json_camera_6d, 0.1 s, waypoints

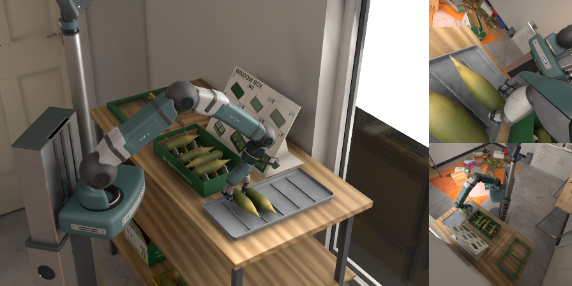R 79 182 2122, -1 76 65, -83 36 -42, 33, tips 15 23 124, 23 72 125, 6 70 125. Base. Camera 2199, 0 -84 -54
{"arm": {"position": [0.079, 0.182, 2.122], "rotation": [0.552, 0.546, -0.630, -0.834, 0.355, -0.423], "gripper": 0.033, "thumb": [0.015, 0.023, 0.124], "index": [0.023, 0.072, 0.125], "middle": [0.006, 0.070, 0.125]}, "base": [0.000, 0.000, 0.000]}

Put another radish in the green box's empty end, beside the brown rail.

{"arm": {"position": [0.077, 0.137, 2.103], "rotation": [0.710, 0.550, -0.439, -0.702, 0.508, -0.499], "gripper": 0.019, "thumb": [0.018, 0.050, 0.115], "index": [0.022, 0.056, 0.121], "middle": [0.006, 0.056, 0.120]}, "base": [0.000, 0.000, 0.000]}
